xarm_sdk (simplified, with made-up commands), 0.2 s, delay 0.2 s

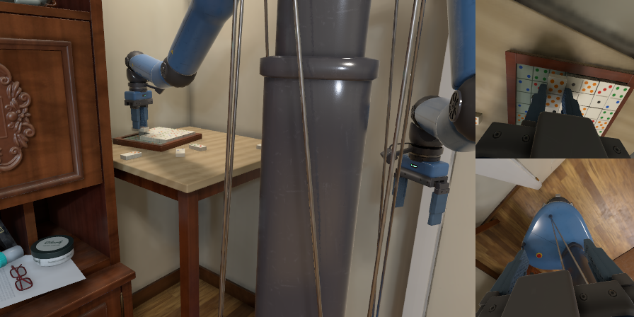R 154 -210 754, 0 0 -100, -76 -65 0, 94. L 413 694 841, 0 0 -100, 99 -14 0, 28. Base. Camera -712 -74 1078, 91 31 -26, 33 -94 2
right.set_servo_cartesian([153.6, -210.1, 754.4, 180.0, 0.1, -49.7])
right.set_gripper_position(850)
left.set_servo_cartesian([412.8, 694.3, 841.0, 179.9, 0.1, 81.9])
left.set_gripper_position(255)
base.move(0.0, 0.0, 0.0)

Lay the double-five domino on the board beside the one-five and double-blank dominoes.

right.set_servo_cartesian([153.7, -210.2, 754.3, 180.0, 0.1, -49.7])
left.set_servo_cartesian([413.0, 694.3, 832.1, 179.9, 0.1, 82.1])
left.set_gripper_position(202)
